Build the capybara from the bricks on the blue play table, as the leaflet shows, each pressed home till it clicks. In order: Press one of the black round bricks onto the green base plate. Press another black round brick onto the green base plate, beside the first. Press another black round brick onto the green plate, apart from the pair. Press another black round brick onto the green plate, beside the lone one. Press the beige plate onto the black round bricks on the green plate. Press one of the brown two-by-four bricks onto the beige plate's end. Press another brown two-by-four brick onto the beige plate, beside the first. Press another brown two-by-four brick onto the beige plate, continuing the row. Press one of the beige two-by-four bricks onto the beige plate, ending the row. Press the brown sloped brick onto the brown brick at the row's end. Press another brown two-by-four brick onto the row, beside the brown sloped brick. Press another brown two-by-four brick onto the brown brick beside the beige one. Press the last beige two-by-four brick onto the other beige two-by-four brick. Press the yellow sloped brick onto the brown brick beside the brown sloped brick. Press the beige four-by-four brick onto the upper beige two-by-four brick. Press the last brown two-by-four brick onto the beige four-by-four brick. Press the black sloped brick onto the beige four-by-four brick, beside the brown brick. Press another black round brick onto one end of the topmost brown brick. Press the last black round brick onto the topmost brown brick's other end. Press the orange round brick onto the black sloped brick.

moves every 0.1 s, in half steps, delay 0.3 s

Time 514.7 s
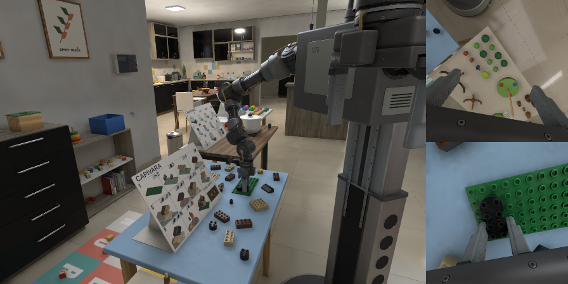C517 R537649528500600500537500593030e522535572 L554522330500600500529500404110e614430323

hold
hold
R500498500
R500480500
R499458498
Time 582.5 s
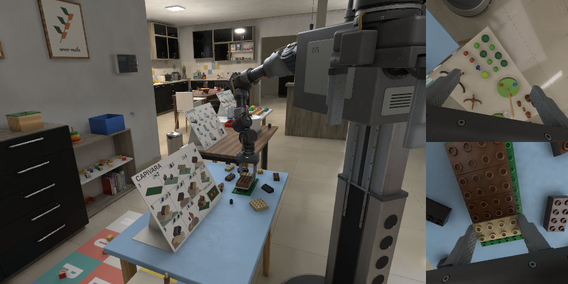C517 R542642551500600500407500538062e536523592 L554522330500600500529500404110e614430323

R500522500
R500522500
hold
hold
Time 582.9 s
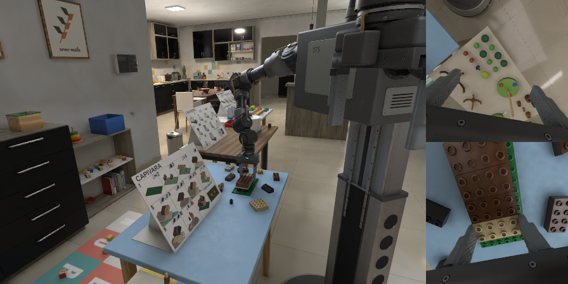C517 R542643551499600500407499538062e536523592 L554522329500600500529500404110e614430323

R501512502
R501504502
R500502500
hold
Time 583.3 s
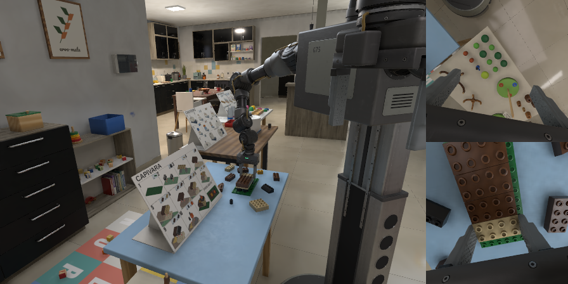C517 R542643551499600500407500538062e536523592 L554522329500600500529500404110e614430323

hold
hold
R500502500500500500512
hold
